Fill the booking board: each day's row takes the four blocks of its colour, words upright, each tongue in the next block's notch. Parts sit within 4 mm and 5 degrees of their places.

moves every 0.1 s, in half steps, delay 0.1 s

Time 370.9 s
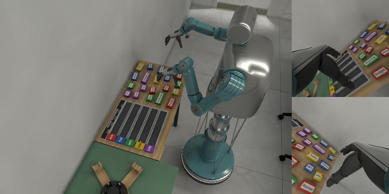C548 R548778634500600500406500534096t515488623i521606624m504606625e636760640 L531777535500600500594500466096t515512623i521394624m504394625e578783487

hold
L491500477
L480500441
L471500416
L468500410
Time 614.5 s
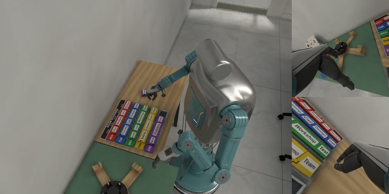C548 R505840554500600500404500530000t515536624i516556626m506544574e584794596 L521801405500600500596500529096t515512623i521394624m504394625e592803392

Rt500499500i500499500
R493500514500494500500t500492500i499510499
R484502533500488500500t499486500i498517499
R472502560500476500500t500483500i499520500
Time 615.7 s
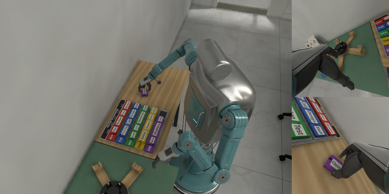C548 R492847582500600500400500490035t515513624i515581625m506544574e574767616 L521801405500600500596500529096t515512623i521394624m504394625e592803392

hold
hold
R500508500
R500514500
R500518500
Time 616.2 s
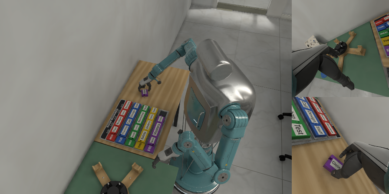C548 R492848582500600500400500490035t515513624i515581625m506544574e574768615 L521801405500600500596500529096t515512623i521394624m504394625e592803392

R500520500
R500520500
R500518500
hold
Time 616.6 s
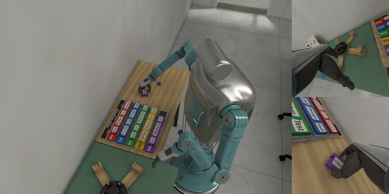C548 R492852582500600500400500490035t515513624i515581625m506544574e574770614 L521801405500600500596500529096t515512623i521394624m504394625e592803392

hold
hold
Rt500506500i500495500
hold
Ri500495500
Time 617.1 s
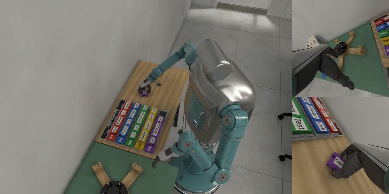C548 R492853582500600500400500490032t515515624i515579625m506544574e573771614 L521801405500600500596500529096t515512623i521394624m504394625e592803392

Rt500502500i500497500
Rt501508499i501491499m500500498
Rt501514498i502486498m500500497
R500488500t501515498i502485498m500500497
R500466500t501516497i501484497m500500497
R492452493500502500500m500500497
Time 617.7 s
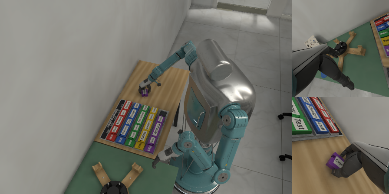C548 R492851582500600500400500491029t515517624i516576625m506544571e574769615 L521801405500600500596500529096t515512623i521394624m504394625e592803392

R481454483500508500500m500500497
R477464456500516500500m500500497
R481472419500526500500
R505482392500530500500m500500497
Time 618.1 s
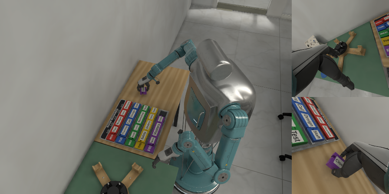C548 R489843578500600500400500496029t515517624i514576625m506544568e572770614 L521801405500600500596500529096t515512623i521394624m504394625e592803392

R537490388500528500500e502588442
R567496394500524500500m500500497e522578439
R582498403500520500500e538572436
R590502410500518500500e548566433
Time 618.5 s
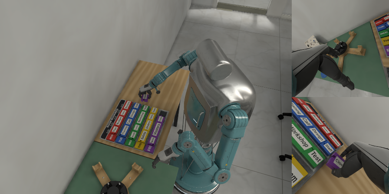C548 R495841555500600500401500516029t515517624i514576625m507544565e572788603 L521801405500600500596500529096t515512623i521394624m504394625e592803392

R594506416500516500500m500501499e554554433
R593508422500514500500e558542436
R589512432500512500500e558530440
R572514446500508500500
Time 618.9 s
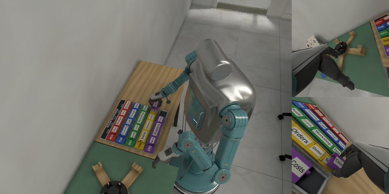C548 R514841537499600500404499528029t515517624i514576625m506545563e583800589 L521801405500600500596500529096t515512623i521394624m504394625e592803392

R548512463500504498500
R527508480500502498500
hold
hold
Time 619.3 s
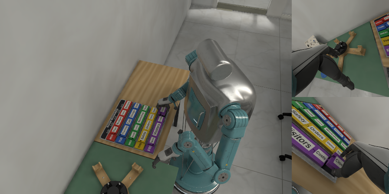C548 R526844528500600500405500532029t515517624i514576625m506545563e591803581 L521801405500600500596500529096t515512623i521394624m504394625e592803392

hold
R500500500
hold
R500502500
R500504500498498498500t500516497
R500508500
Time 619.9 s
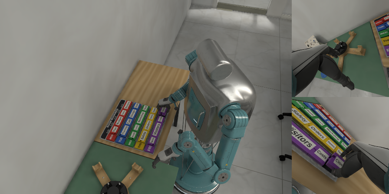C548 R526844528501600500405501532029t515517624i514576625m506545563e591803581 L521801405500600500596500529096t515512623i521394624m504394625e592803392

R500510500
R500512500
R500512500
R500512500
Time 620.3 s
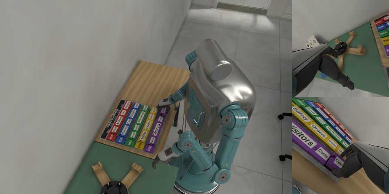C548 R526846528501600499405501531029t514517624i514576625m506545563e591802581 L521801405500600500596500529096t515512623i521394624m504394625e592803392

R500512498
R500512498
R498510498
R498510500
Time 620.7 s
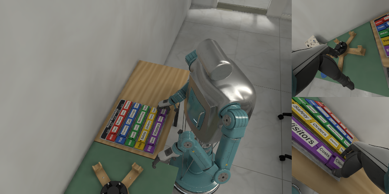C548 R526849528501600499405501532029t514517624i514576625m506545563e592802581 L521801405500600500596500529096t515512623i521394624m504394625e592803392

R500512500
R500510500
hold
R500502500
